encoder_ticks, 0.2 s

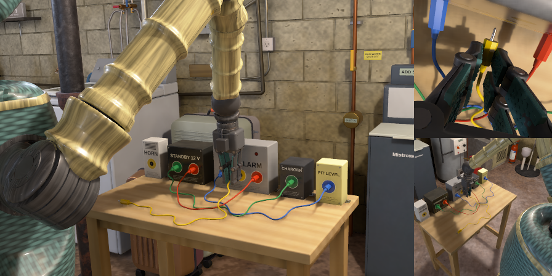R joints 138 10 28 105 -41 -42 35, 734 -52 65, 8 1 -100, 22 -98 0, 13. Torso joints 522. Camera -329 -994 507, 70 68 -22, 69 -72 -5
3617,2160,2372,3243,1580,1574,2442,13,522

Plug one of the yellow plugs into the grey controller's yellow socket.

3614,2159,2373,3236,1582,1571,2439,0,522
